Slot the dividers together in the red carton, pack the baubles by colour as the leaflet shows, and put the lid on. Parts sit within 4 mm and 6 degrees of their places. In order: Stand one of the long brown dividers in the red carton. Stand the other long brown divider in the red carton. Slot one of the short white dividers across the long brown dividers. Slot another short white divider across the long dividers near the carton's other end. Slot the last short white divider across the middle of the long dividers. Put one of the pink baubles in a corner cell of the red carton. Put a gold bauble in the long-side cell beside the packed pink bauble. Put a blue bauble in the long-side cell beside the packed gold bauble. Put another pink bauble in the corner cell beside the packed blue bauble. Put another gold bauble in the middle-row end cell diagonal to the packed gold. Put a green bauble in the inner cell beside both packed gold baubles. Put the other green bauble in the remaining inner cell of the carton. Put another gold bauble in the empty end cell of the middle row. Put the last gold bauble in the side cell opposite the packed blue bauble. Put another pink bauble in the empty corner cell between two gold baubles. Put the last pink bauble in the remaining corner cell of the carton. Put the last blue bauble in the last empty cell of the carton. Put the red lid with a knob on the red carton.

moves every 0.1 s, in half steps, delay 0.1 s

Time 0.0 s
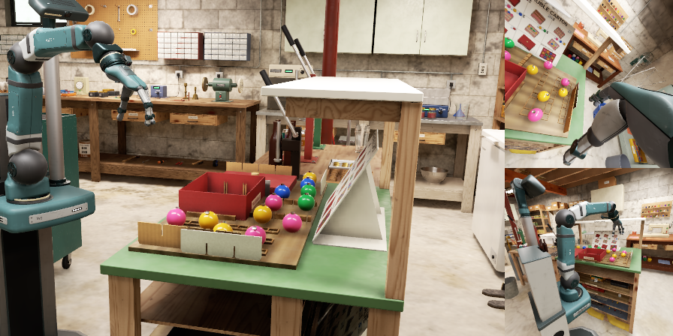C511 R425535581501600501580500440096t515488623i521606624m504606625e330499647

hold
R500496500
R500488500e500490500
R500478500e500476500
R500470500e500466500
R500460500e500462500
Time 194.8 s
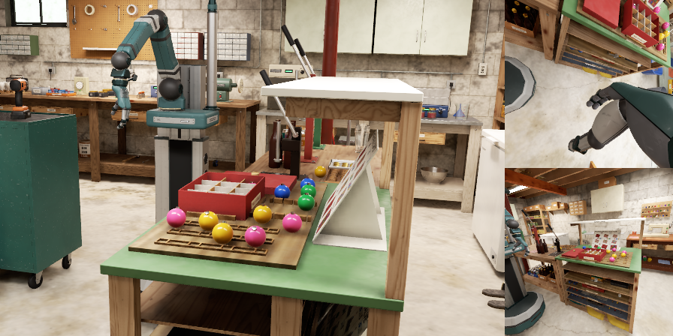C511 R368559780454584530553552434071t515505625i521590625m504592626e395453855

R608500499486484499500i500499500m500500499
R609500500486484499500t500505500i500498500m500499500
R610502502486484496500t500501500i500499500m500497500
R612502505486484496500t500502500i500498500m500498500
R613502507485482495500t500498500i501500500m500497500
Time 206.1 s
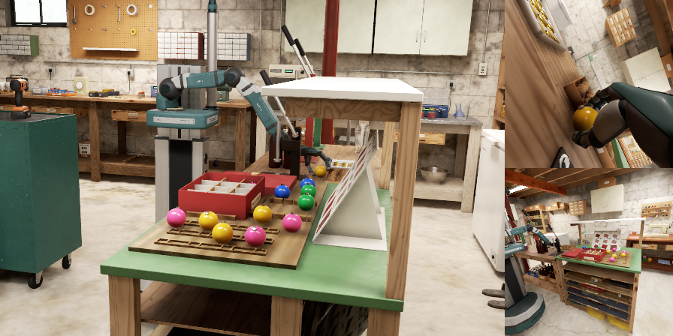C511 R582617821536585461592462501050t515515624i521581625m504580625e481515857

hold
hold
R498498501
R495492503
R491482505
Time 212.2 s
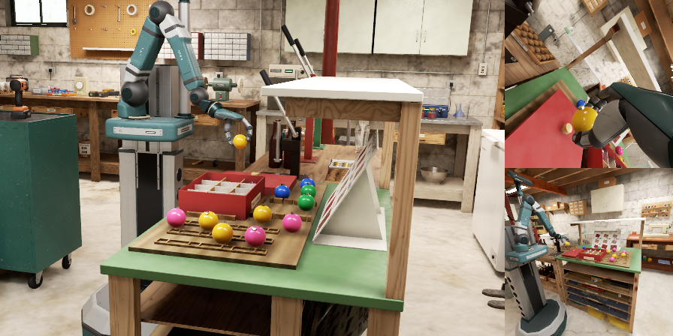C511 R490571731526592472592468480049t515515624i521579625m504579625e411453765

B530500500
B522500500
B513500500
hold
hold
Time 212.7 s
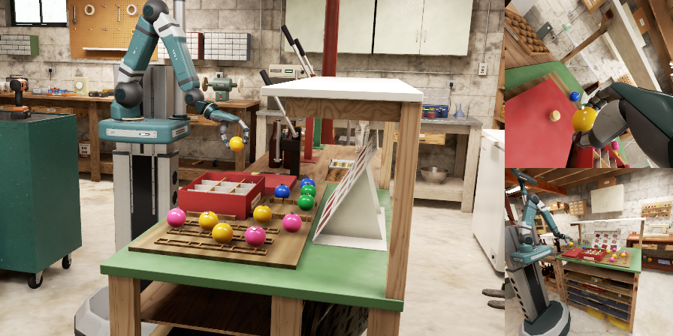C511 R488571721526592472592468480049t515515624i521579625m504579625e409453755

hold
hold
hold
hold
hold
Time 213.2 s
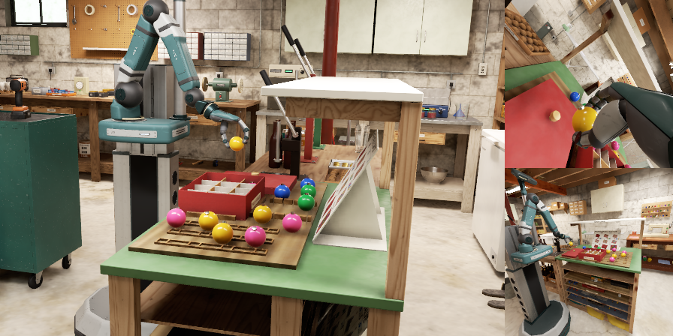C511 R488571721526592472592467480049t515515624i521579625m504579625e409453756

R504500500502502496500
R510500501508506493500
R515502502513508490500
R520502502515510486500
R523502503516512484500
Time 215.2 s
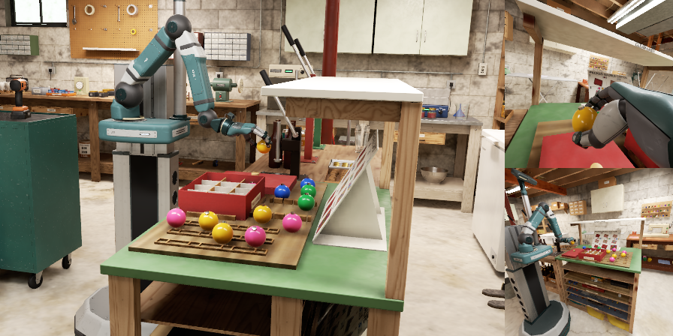C511 R515574726573567514552459425049t515515624i521579625m504579625e432469749

R525512504522506482500
R525514504524506481500
R525522504524504481500
R524530502522504482500
R524546502520504483500
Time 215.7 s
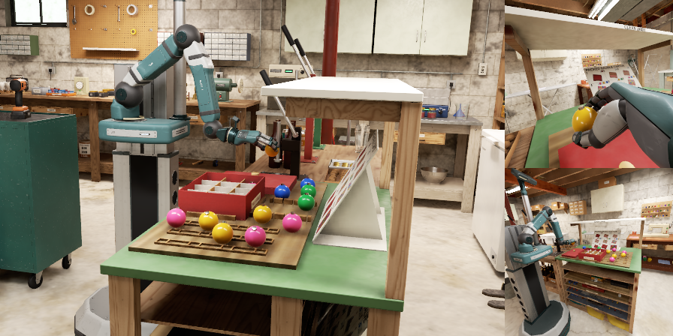C511 R522578728584550523542469415049t515515624i521579625m504579625e441479747

R523560503520502486500
R514566501513502490500
R504560500506502494500
R500544500
R500530500500500500500
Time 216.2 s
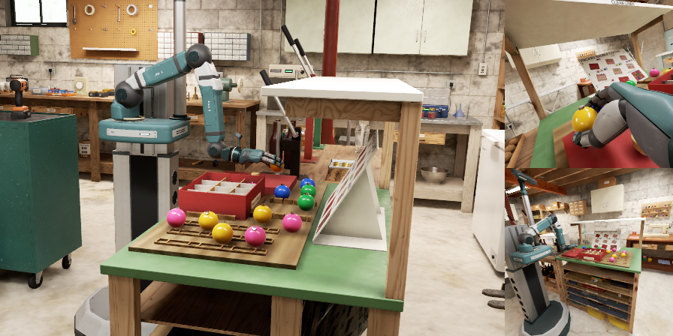C511 R526594728588540527539475411049t515515624i521579625m504579625e451496744

R498522501
R499516498
R499508498
hold
hold
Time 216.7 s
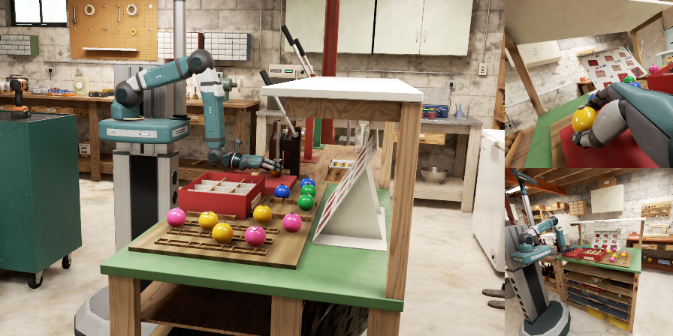C511 R526597728588540527539475411049t515515624i521579625m504579625e453499744

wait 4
R499500498
hold
hold
hold
Rt499503500i500499500m500498500
Rt500499500i500499500m500499500
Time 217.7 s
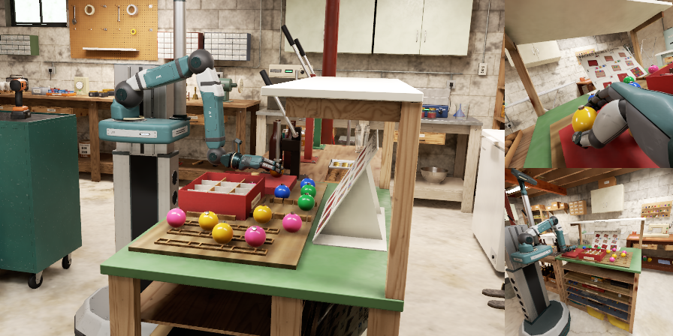C511 R526597728588540527538475411049t515515624i521579625m504579625e453499744

Rt500498500i500502500m500502500
Rt500496500i500505500m500504500
Rt500491500i500510500m500510500
Ri500508500
Rm500505500
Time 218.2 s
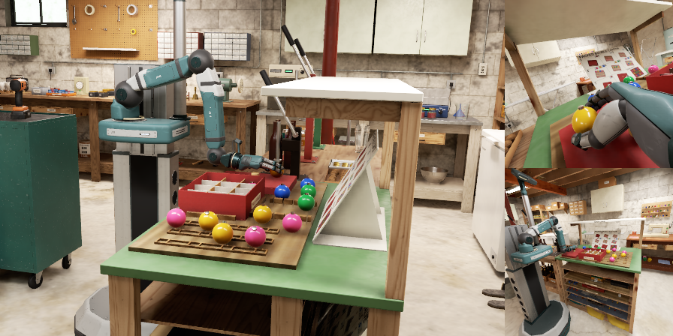C511 R526597728587540527538475411063t515509624i521586625m504586626e453499744

Ri500501500
hold
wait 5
R500494500
R498484501
R497470499
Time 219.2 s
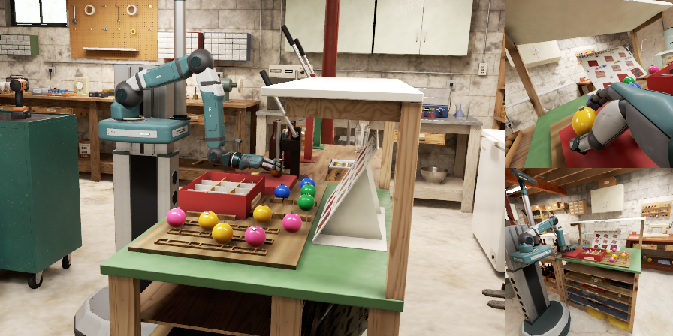C511 R526596728588540527538475411069t515505624i521589625m504589625e452498744

R499456498
R500448500
R500446500
R500450500
R500456500
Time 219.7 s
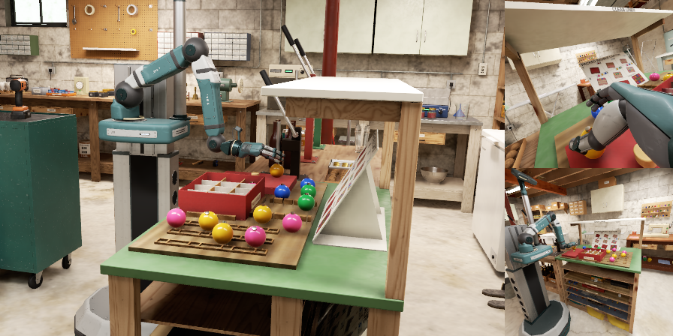C511 R526582728588540526538475411069t515505624i521589625m504589625e446486746

R500470500
R501486502
hold
R500500500
hold
hold
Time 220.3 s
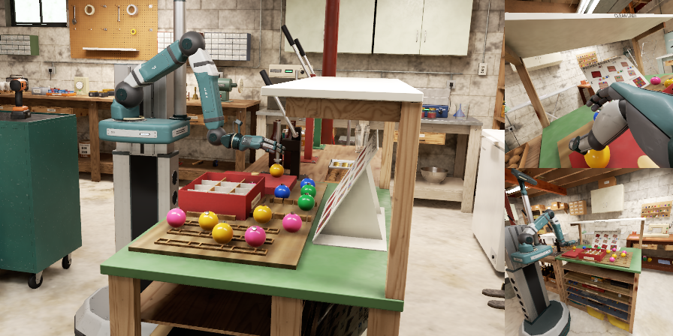C511 R526579728588540527538475411069t515505624i521589625m504589625e444483746

Ri500501500m500499500
Rt500496501i498505501m500487496
Rt500490500i496511500m501465480
Rt500486499i495514499m502459462
Rt500487498i496511498m502470458
hold
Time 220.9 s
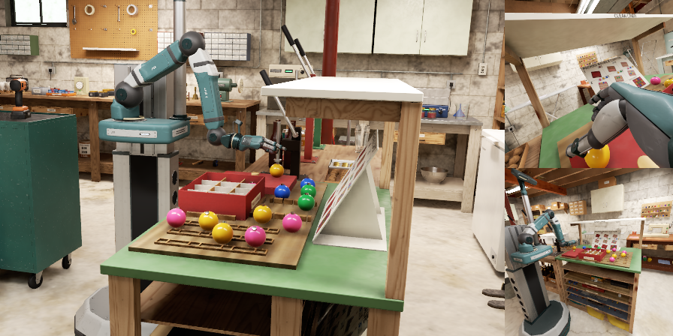C511 R526579728588540527538475411069t515491624i516604624m505547590e444483746

hold
Rm500499494
Rm500500495
hold
hold
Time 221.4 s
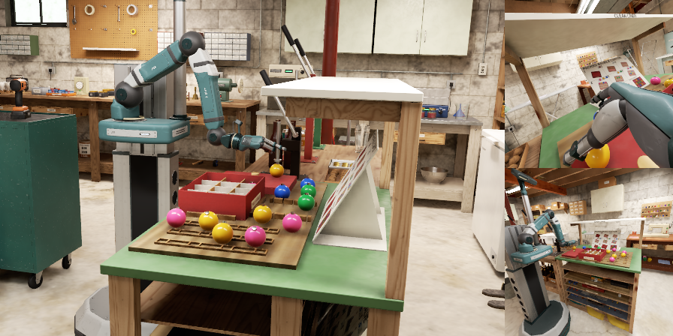C511 R526579728588540527538475411072t515487623i516605624m506544574e444483746

R500500500496498505500t500509501i499496501
R500500500491498512500t500517501i499488501
R501500502487496517500t500516501i500487501
R501502502484494524500t500513501i500490500
R503502501480492528500t500514500i500491499
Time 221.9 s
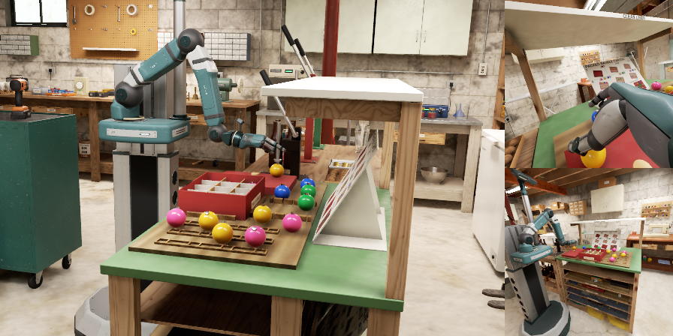C511 R526579728581553525544472415048t515504624i515591626m506544574e441479747

R503504501480490528500t500513500i500489500
R503504501480490528500t500511500i500489500
R503502501480488528500t500510500i500488500
R503502501481486527500t500509500i500488500
R503502501481486527500t500508500i500488500
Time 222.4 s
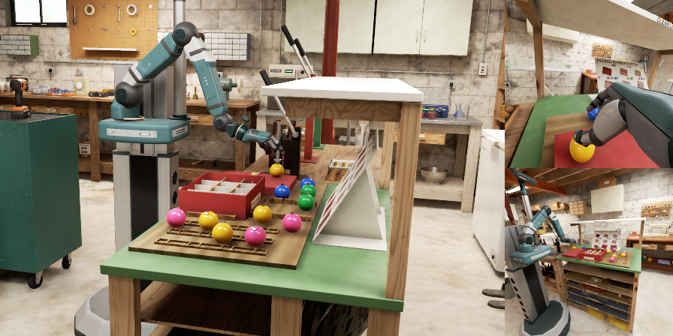C511 R526581728561577519561470426023t515521625i515574626m506544574e437473749

R503504501481484527500t500500499i500497500
R505504501481484527500t501505499i501493499m500500498
R504504502483482526500t500499500i500498500m500500501
R503504501483482526500t500504500i500494499m500500499
R504504500485482525500i500499500m500500501
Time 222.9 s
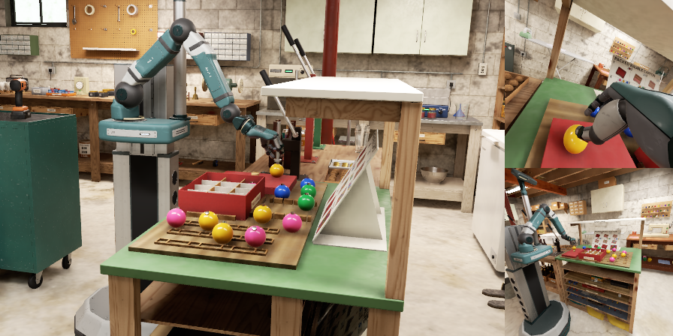C511 R526584728537592512578476442015t515525624i515566625m506544574e435471751

R504504500485480525500i500497500
R504506502485478525500i500501500
R504506502486478524500t500502500i500497500
R504506502485478523500t500500501i500502500
R504504502487480522500
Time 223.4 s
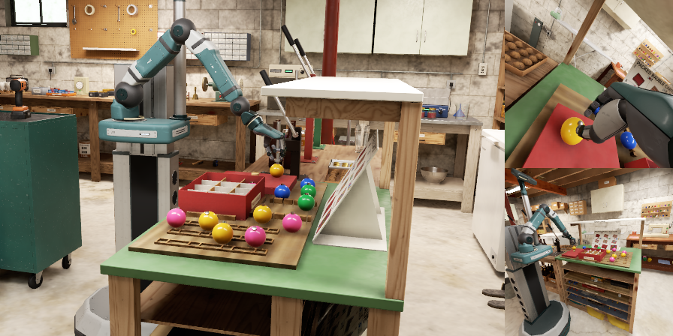C511 R526586728513599503592489462010t515528624i516564625m506544574e435471751

R503504501491484517500t500499500
R501504502494488513500
hold
hold
hold
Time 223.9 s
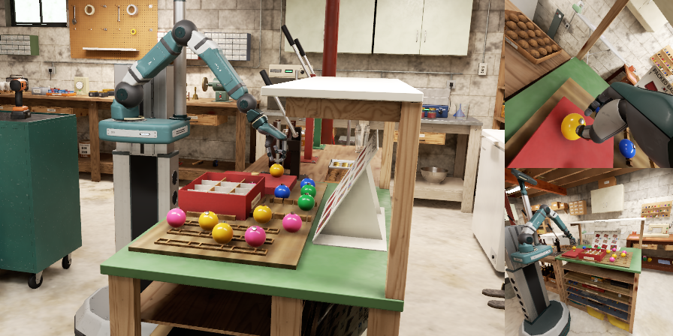C511 R526586728503600499596497471012t515527624i516566625m506544574e437472752

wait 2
R502508499t500505500i500496500
R502516496
R502514496i500496500
R502508499t500504500i500495500
R500504500t500504500
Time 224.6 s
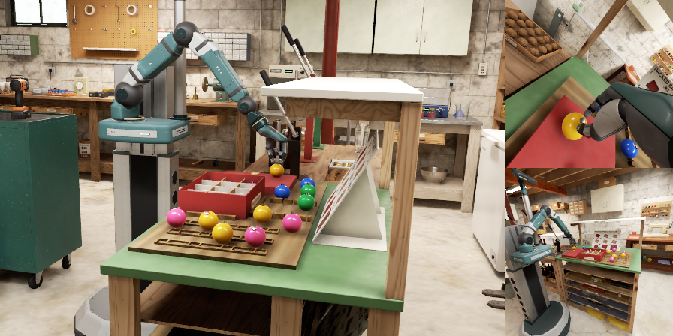C511 R527589727503600499596497471006t515532624i516562625m506544574e438474751

R498504501i500495500
Rt500501499i500498499
Rt501504498i501495498m500500498
Rm500500497
hold
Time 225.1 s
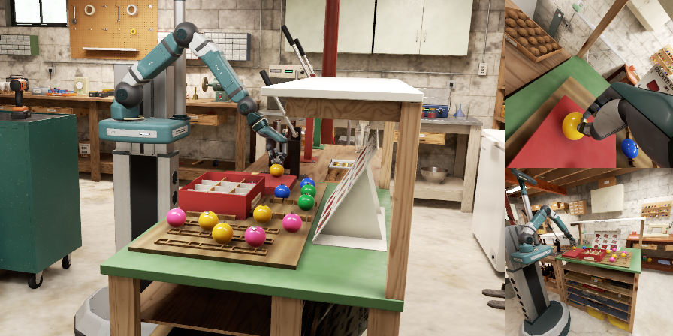C511 R527589728503600499596496471004t515533624i516559625m506544573e438474751

Rm500500497
Rm500500497
Rm500500497
hold
Rm500500497
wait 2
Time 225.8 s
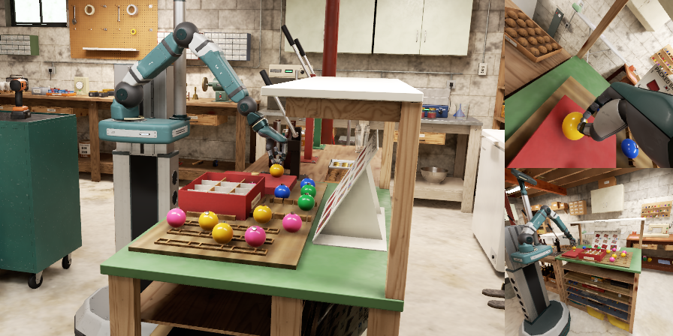C511 R527589728503600499596497471003t515533624i516558625m507544566e438474751

R500502500
R500500500
hold
R500496500
R500480500
R499460498
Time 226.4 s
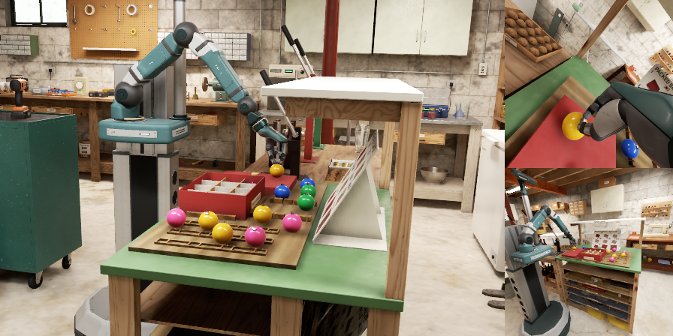C511 R527588728503600499596497471002t515534623i516558625m507544566e437473751

R495436491
R492416482500504500500
R486414464500508500500
R479426445500510500500
R473452423500514500500
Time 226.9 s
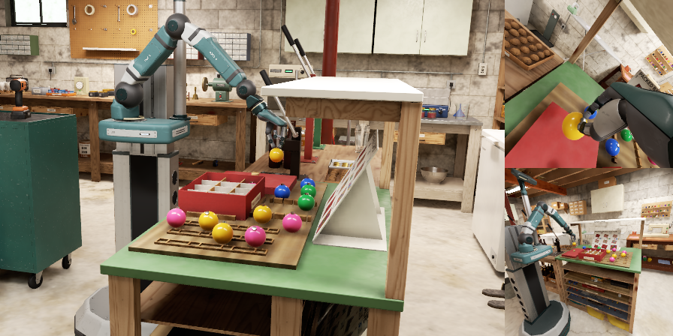C511 R525569722504600499594496467002t515534623i516558625m507544566e427464752

R468476410501518502500
R464490403501518502500
R462496401500518500500
R461500400500518500500
R460500401500518500500
